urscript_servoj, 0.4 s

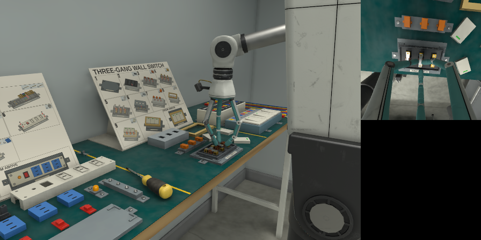R joints 38 83 -55 107 -101 74 -42, 385 -420 44, 0 0 -100, -41 -91 0, 18, tips 0 -13 201, 8 4 198, -21 12 199. Torso joints 396. Base. Camera -28 354 359, 57 -77 -27, -80 -59 1
servoj([0.6569, 1.4525, -0.9570, 1.8667, -1.7675, 1.2975, -0.7372])
rq_move(229)
set_thumb([0.000, -0.013, 0.201])
set_index([0.008, 0.004, 0.198])
set_middle([-0.021, 0.012, 0.199])
set_torso([0.396])
set_base([0.000, 0.000, 0.0000])

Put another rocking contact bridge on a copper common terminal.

servoj([0.6492, 1.4465, -0.9622, 1.8600, -1.7757, 1.2857, -0.7367])
rq_move(251)
set_thumb([0.000, -0.009, 0.199])
set_index([0.004, -0.002, 0.196])
